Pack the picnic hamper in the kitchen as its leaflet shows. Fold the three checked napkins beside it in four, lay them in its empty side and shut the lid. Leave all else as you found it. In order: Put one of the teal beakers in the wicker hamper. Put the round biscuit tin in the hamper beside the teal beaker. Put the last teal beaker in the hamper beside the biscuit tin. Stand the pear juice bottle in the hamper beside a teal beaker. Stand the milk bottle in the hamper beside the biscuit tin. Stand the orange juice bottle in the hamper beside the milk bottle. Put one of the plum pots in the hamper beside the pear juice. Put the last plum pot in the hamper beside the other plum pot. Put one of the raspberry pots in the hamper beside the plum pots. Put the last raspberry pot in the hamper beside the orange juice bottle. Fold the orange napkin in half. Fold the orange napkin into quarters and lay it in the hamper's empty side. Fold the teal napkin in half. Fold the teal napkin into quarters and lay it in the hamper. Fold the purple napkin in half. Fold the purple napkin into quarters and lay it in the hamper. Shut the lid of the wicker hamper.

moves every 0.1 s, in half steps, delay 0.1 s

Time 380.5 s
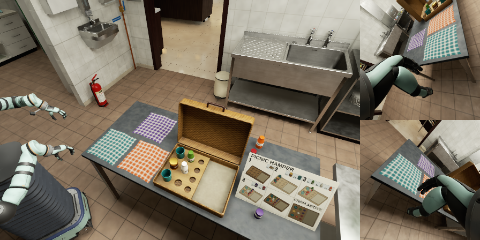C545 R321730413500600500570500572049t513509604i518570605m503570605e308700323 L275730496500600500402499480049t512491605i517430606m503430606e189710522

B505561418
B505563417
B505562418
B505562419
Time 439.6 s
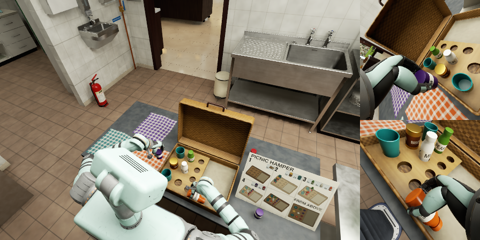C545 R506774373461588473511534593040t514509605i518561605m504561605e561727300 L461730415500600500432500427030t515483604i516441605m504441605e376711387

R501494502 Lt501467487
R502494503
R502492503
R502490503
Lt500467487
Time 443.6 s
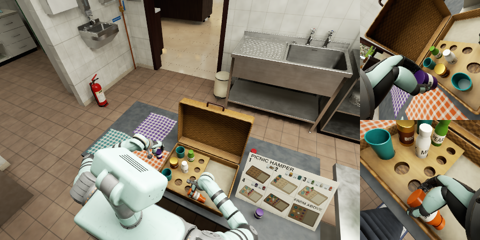C545 R506774376452581466517546587052t513507605i518572605m503571605e560726305 L461730415500600500432500427030t512483604i516441605m504440606e376711387

Rt500511500i500488500m500488500
Rt500511500i500488500m500488500
Rt500502500i500499500m500501500
Rt501511498i500496499m500501499
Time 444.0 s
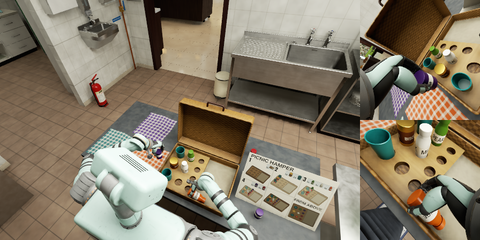C545 R506774376452581466517546587040t513511605i518564606m503563606e560726305 L461730415500600500432500427030t512483604i516441605m504440606e376711387

Rt501519496i499492498m500498498
Rt501520496i499489497m500495498
Rt501519496i499485497m500492498
Rm500491498
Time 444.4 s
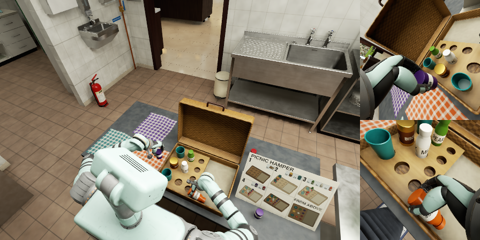C545 R506774376452581466517546587039t513514604i517565605m503565605e560726305 L461730415500600500432500427030t512483604i516441605m504440606e376711387

Ri500485497
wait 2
R504494502
R508492507
R510490510
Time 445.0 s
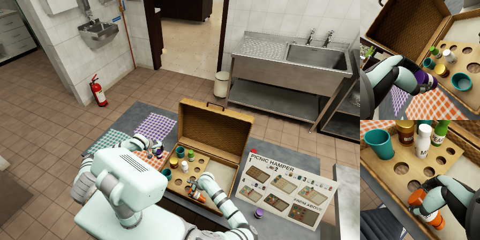C545 R506774376452581466517546587038t513514604i517564605m503564605e560726305 L461730415500600500432500427030t512483604i516441605m504440606e376711387

R513488513502500499500
R517490515505502496500
R520494513510504493500
R520496510512504493500
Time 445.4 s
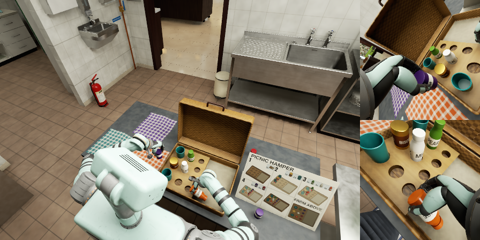C545 R510773380454583469519544588038t513514604i517564605m503564605e561725307 L461730415500600500432500427030t512483604i516441605m504440606e376711387

R520496510512504493500
R520496510511504491500
R520498510510504493500
R520498510511506494500
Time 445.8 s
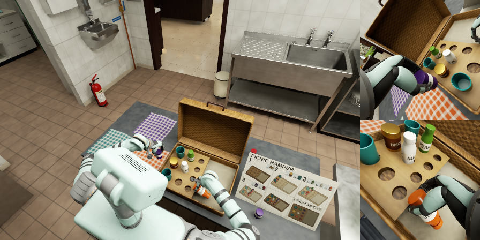C545 R514773382457587477523536591038t513513604i517564605m503564605e562725305 L461730415500600500432500427030t512483604i516441605m504440606e376711387

R520498510512506493500
R519496508512504493500
R519496508511504491500
R517498509511504491500
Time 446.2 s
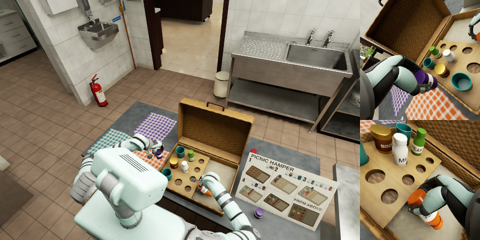C545 R519773385461591487529525592038t513513604i517564605m503564605e562725302 L461730415500600500432500427030t512483604i516441605m504440606e376711387

R516500508508504491500
R512504506506502488500 Lt505467487i501521493m500514494
R505506504505502486500
R501506502503502485500
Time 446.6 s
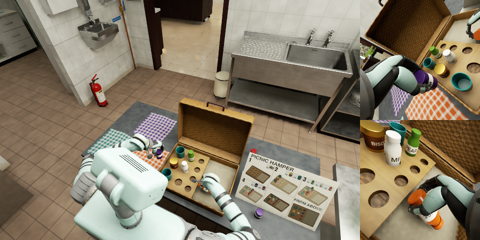C545 R522774388469595493533518593038t513513604i517564605m503564605e562726302 L461730415500600500432500427030t512483604i518441605m503440605e376711387

R500504503502502483500
R502504503502502483500
R501506502504500482500
R501506502504500482500
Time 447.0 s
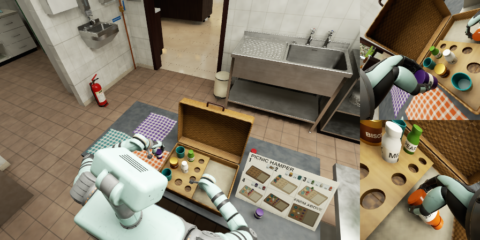C545 R523776389481598495536511593038t513513604i517564605m503564605e559728303 L461730415500600500432500427029t513483604i520441605m503440605e376711387

R501506502501502482500
R501506502502502483500
R501506502502502483500
R501504502502502486500
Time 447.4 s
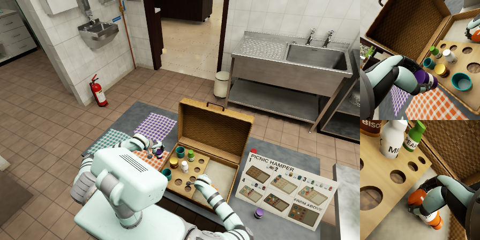C545 R524778390494600497538505592038t513513604i517564605m503564605e556729304 L461730415500600500432500427029t513483604i520441605m503440605e376711387

R500502500501500489500
R500502500501500492500
R500500500501500494500
hold
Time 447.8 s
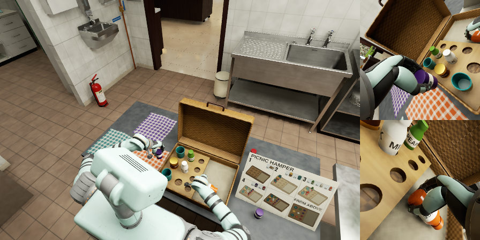C545 R524780390502600498539501592038t513513604i517564605m503564605e554730306 L461730415500600500432500427029t513483604i520441605m503440605e376711387

R500498497
hold
hold
Rt501515498i500490499m500495499
Rt500505500i500497500m500498500
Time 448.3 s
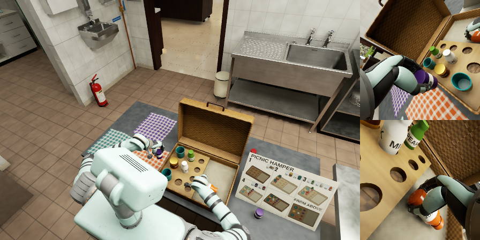C545 R524780390502600498538501592038t513513604i517564605m503564605e554730306 L461730415500600500432500427029t513483604i520441605m503440605e376711387

Rt500499500i500501500m500501500
Rt500499500i500501500m500501500
Rt500499500i500502500m500502500
Rt500498500i500502500m500502500
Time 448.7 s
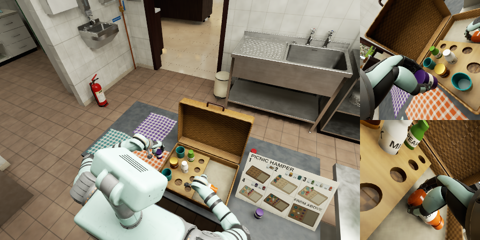C545 R524780390502600498538501592042t513511605i518566605m503565605e554730306 L461730415500600500432500427029t513483604i520441605m503440605e376711387

Rt500495500i500506500m500506500
Rt500490500i500509500m500509500
Rt500492500
Rt500496500
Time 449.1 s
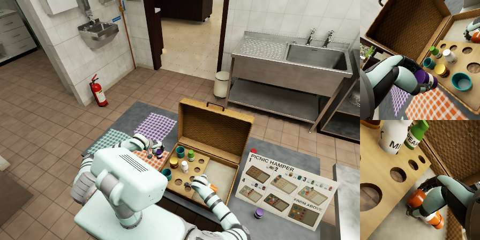C545 R524780390502600498538501592056t513505605i518573605m503572606e554730306 L461730415500600500432500427029t513483604i520441605m503440605e376711387

hold
Rt500501500
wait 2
R503498498502500503500
R506498495505502509500
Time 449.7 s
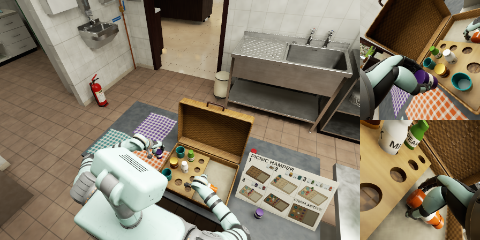C545 R524780390502600498538501592060t513503605i518575605m503575605e554730306 L461730415500600500432500427029t513483604i520441605m503440605e376711387

R510496493507502515500
R512496493510500520500
R514498492511500521500
R514498492510502523500
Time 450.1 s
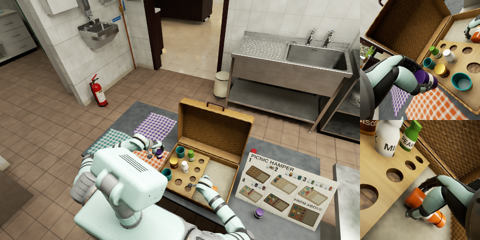C545 R526780390489599504539500592060t513503605i518575605m503575605e557730301 L461730415500600500432500427029t513483604i520441605m503440605e376711387

R512498493510502523500
R512500493510502520500
R512498493510500520500
R514498492510500523500
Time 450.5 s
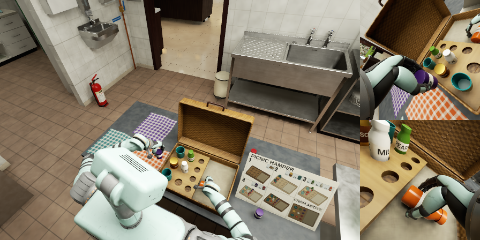C545 R528780389475596511540500592060t513503605i518575605m503575605e561729295 L461730415500600500432500427029t513483604i520441605m503440605e376711387

R514500492510502523500
R512500493511502521500
R511498491511502521500
R511498491510500523500
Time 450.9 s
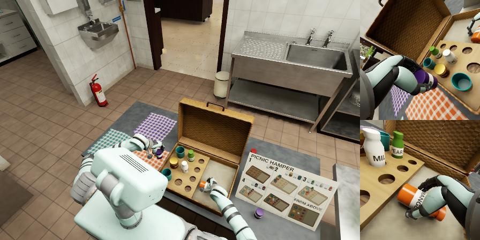C545 R531780388458589519541500591060t513503605i518575605m503575605e565727290 L461730415500600500432500427029t513483604i520441605m503440605e376711387

R512500493509500521500
R512500493509502521500
R512500493510502523500
R510500493511500521500
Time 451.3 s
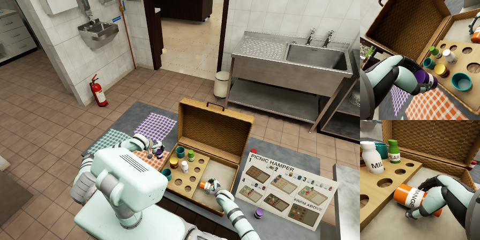C545 R533780387444579525542500591060t513503605i518575605m503575605e568725287 L461730415500600500432500427029t513483604i520441605m503440605e376711387

R508498494509500518500
R508498494507502515500
R506500495506502511500 Lt505467487m501513495
R503498498503500508500
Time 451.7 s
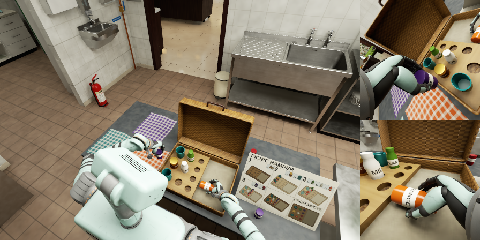C545 R535780386434569531542500591060t513503605i518575605m503575605e571721286 L461730415500600500432500427029t513483604i520441605m503440605e376711387

R503496498
hold
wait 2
R498496497t500505500i500495500m500494500
R498494497t500510500i500489500m500489500
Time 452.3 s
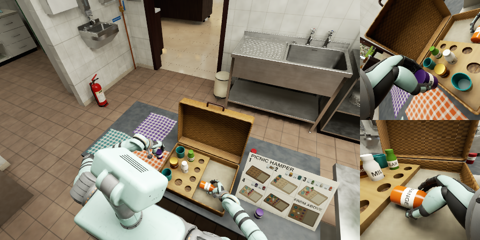C545 R535780386433567531542500591060t513503605i518575605m503575605e573719287 L461730415500600500432500427029t514483604i520441605m504441605e376711387

R498494497t500511500i500488500m500488500
Rt500510500i500488500m500488500
Rt500499500i500497500m500498500
Rt501507499i500496499m501499499
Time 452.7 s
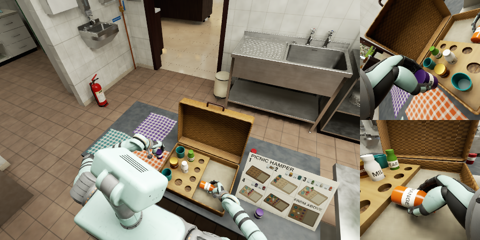C545 R535780385433567531542500591042t513511605i518565606m503564606e573720286 L461730415500600500432500427029t514483604i520441605m504441605e376711387

Rt501517497i500492498m501498498
Rt502523496i499488498m500495498
Ri499488498
Rt502523495i499484497m500490498 Lt502467487i497522492
hold
Rt501515498i500488498m501493499
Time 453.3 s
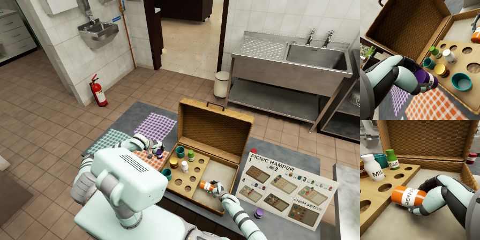C545 R535780385433567531542500591040t513513605i517565605m503565605e573720286 L461730415500600500432500427029t514483604i519441605m504441605e376711387

Rt501516497i500489498
hold
hold
R497486500498500494500
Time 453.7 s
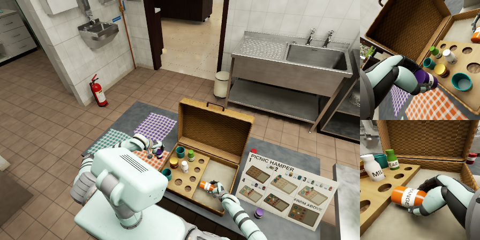C545 R535780385433567531542500591040t513512605i518564605m504564605e573720286 L461730415500600500432500427030t514483604i518441605m503441605e376711387

R497474500496500488500
R496460498494498482500
R496452498492498476500
R496454501489500473500t501519497i499488498m500493498e505494506
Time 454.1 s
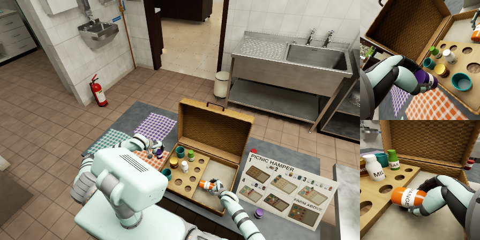C545 R535774385440575528542499591040t513512604i518564605m504564606e572721284 L461730415500600500432500427030t514483604i518441605m503441605e376711387

R493462500489498473500t502521496i499487497m500492498e505492516
R491472502491498475500t502523495i499485497m500491498
R491482502489498476500 Lt501467488i499521493
R490488500489498476500
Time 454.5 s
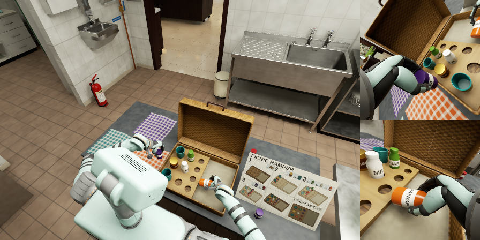C545 R534768386457588521541498591039t513512604i517564605m503564605e572721286 L461730415500600500432500427030t514483604i518441605m503441605e376711387

R487488500491498475500
R487488500489498473500
R487488503489500473500
R488490501491500475500
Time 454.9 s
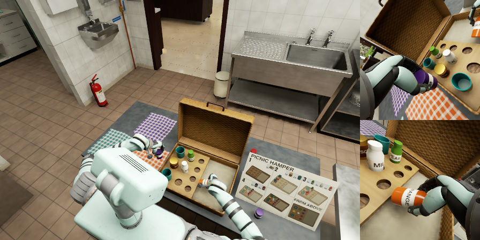C545 R532766386475596513539498592039t513512604i517564605m503564606e570721292 L461730415500600500432500427030t512483604i519441605m504440605e376711387

R488488501491498475500
R488488501488498474500
R488490501488498474500
R487490500489498473500
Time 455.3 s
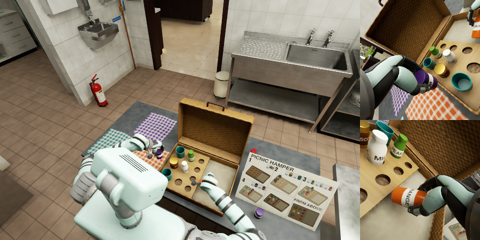C545 R531765386495600504538498592039t513512604i517564605m503564606e567723299 L461730415500600500432500427030t512483604i519441605m504440605e376711387

R487488500489498473500
R488490501489500476500e478504537
R488492501491500475500e475502537
R488492501489498473500
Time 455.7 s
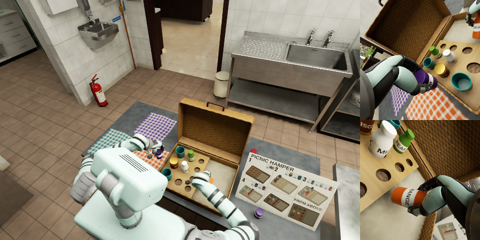C545 R529763386515599496537498593039t513512604i517564605m503564606e562724307 L461730415500600500432500427030t512483604i519441605m504440605e376711387

R488490501488498474500
R487490500491498475500
R487490500491498475500
R490492500491500475500
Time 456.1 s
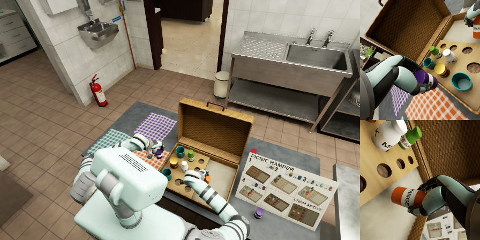C545 R527762387534593489535498594039t513512604i517564605m503564606e555726313 L461730415500600500432500427030t512483604i519441605m504440605e376711387

R488492501491500475500
R488492501489498473500
R489492499488498474500
R486494498490498477500e469502522
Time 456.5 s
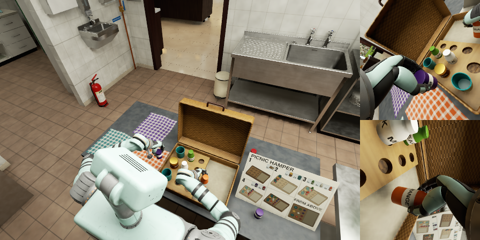C545 R525761387553583482534499594039t513512605i517564605m503564606e546728318 L461730415500600500432500427030t512483604i519441605m504440605e376711387

R481494502493498480500 Lt504467488
R471494505495498486500
R462496506498496494500
R456498506
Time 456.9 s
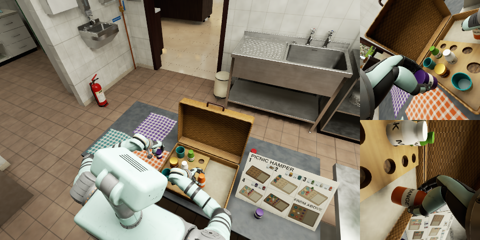C545 R520760388563575478533500594039t513512605i517564605m503564606e538729322 L461730415500600500432500427030t513483604i519441605m504440605e376711387

R453498508500496500500
R453496508501496502500
R452496507501496502500e469494519
R454498505500496500500e467492520
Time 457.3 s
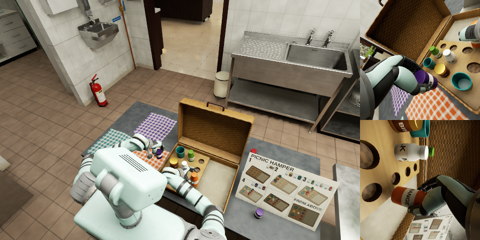C545 R510760391564575480530500595039t513512605i517564605m503564606e530729326 L460730415500600500432500427030t513483604i519441605m504440605e376711387

R455498507500496500500e466490518
R453496508501496502500e470484523
R453496508501496502500e474480528
R453496508500496500500e472478529
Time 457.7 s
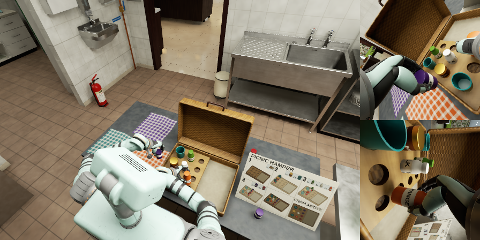C545 R499760393564574482527500596039t513512605i517564605m503564606e523727330 L460730415500600500432500427030t513483604i519441605m504440605e376711387

R455498507500496500500e472474529
R458500507501496502500e474472528
R462502506e475472527
R472508504501498502500t500523495e481478522
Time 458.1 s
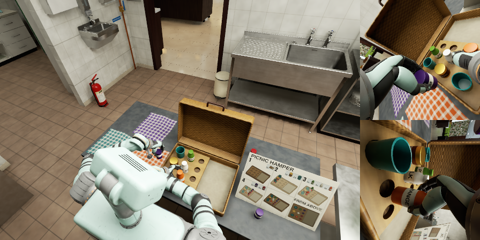C545 R489761395565574484525500597039t513512605i517564605m503564606e516721336 L460730415500600500432500427030t513483604i519441605m504440605e376711387

R487514500e489484516
R496514498e496486511
R500510497e499488508
hold
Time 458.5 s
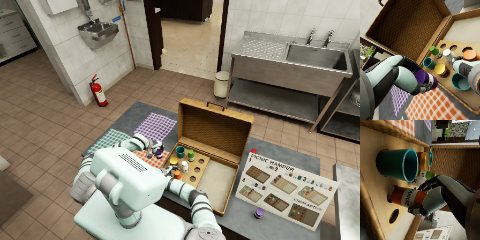C545 R486764396565574484524499597039t513512604i517564605m503564606e514718339 L461730415500600500432500427030t513483604i519441605m504440605e376711387

R500498497
hold
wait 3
R502496496
R504496495
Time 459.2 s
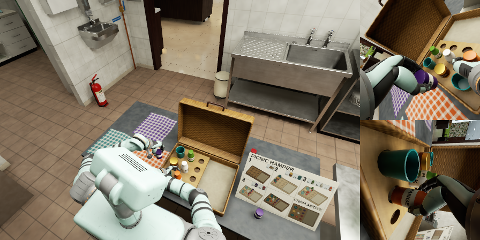C545 R486765396565575484524499597039t513512604i517564605m503564606e514717340 L460730415500600500432500427030t513483604i519441605m504440605e376711387

hold
hold
hold
R497498500
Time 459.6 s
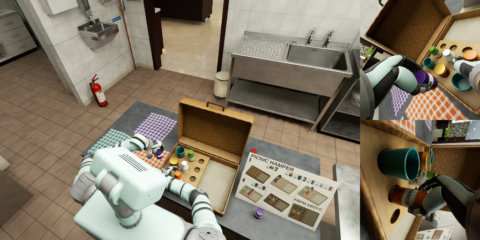C545 R486765396565575484524499597039t513512604i517564605m503564606e514717340 L461730415500600500432500427030t513483604i519441605m504440605e376711387

R494498499e493488510
Re497486512
R500498497
R502502499e499490508
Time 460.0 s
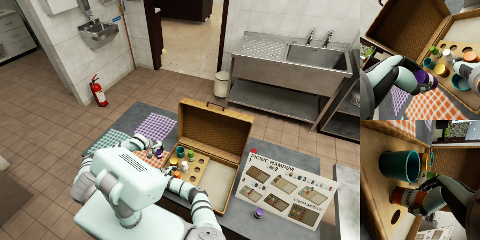C545 R485765396565575484524499597039t513512604i517564605m503564606e513716341 L460730415500600500432500427030t513483604i519441605m504440605e376711387

R500502497e499486511
R500502497e497488510
R500504497e498490507
R500506497
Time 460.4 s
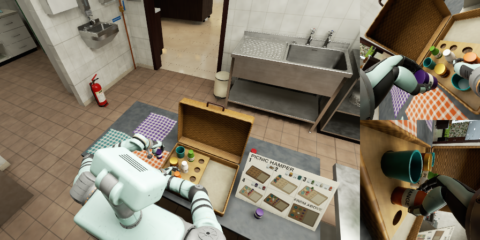C545 R485767396565575484524499597039t513512604i517564605m503564606e513714343 L461730415500600500432500427030t513483604i519441605m504440605e376711387

R502506496
R502504496
R500504497
R500504497
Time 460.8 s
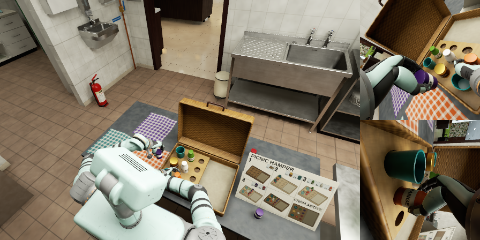C545 R486769396565575484524499597039t513512604i517564605m503564606e513713343 L461730415500600500432500427030t513483604i519441605m504440605e376711387

hold
R500498497
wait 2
Rt501517497i500489498m500493498
Rt500506500i500496500m500498500
Rt500499500i500501500m500501500 Lt504467487m501512496
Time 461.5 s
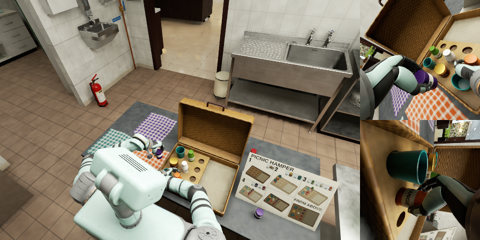C545 R485770396565575484524499597040t513511605i518564605m503564606e512713343 L461730415500600500432500427030t513483604i519441605m504440605e376711387

Rt500499500i500501500
Rt500499500i500502500m500502500
Rt500498500i500502500m500503500
Rt500495500i500506500m500507500
Rt500494500i500508500m500509500
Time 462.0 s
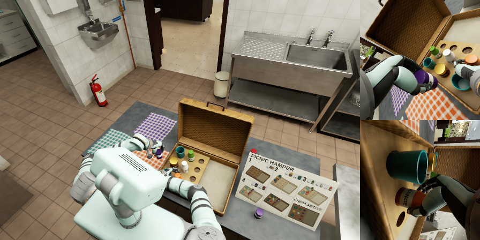C545 R485770396565575484524499597044t513509605i518566606m503566606e512713343 L461730415500600500432500427030t513483604i519441605m504440605e376711387

Ri500507500
hold
Rt500499500
hold
